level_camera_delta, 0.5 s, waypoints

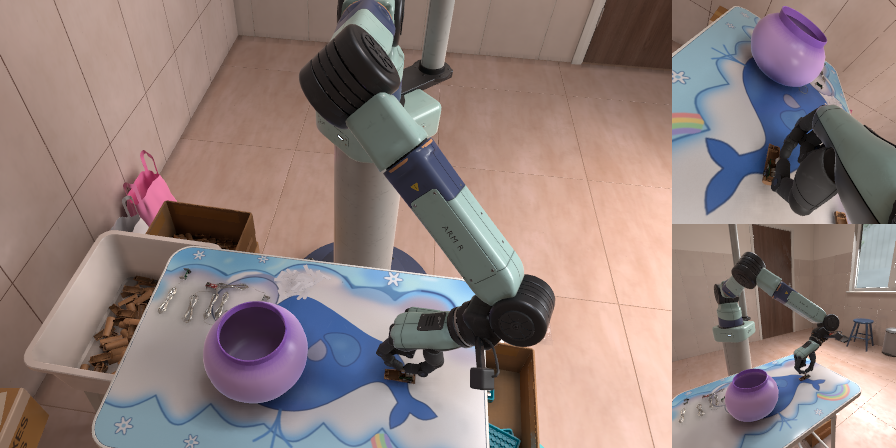R 109 781 405, -15 99 -6, -93 -12 34, 0, tips 18 37 106, 19 53 108, 7 44 64, -10 42 57, -22 41 51. Camera 802, 0 74 68, 100 -1 0

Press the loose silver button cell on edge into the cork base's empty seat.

R501504499501494502500t501505498i501497498m500500500r500500500l500500500
